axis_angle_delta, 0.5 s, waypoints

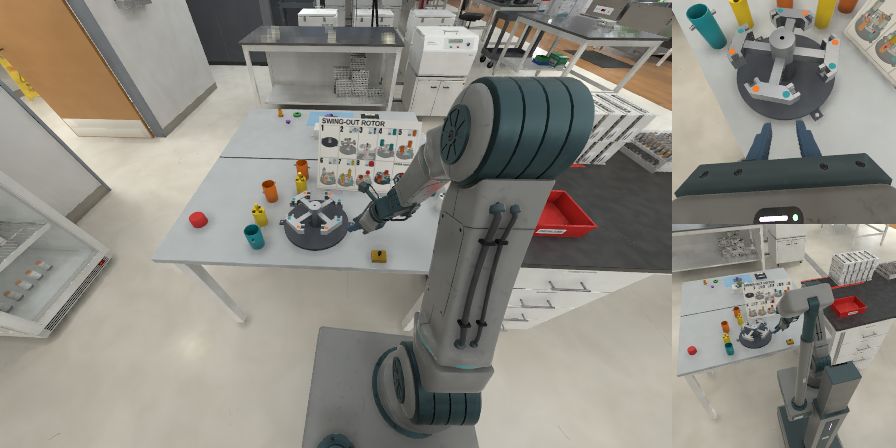R 490 149 110, 25 54 -81, 90 -43 0, 34. Base. Head 6 50. Camera 0 158 689, 64 7 -76, 11 -99 0

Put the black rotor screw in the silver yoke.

position: -6.1 -11.3 -2.7; rotation: -0.05 -0.02 -1.00 3.9
base: 0.0 0.0 0.0
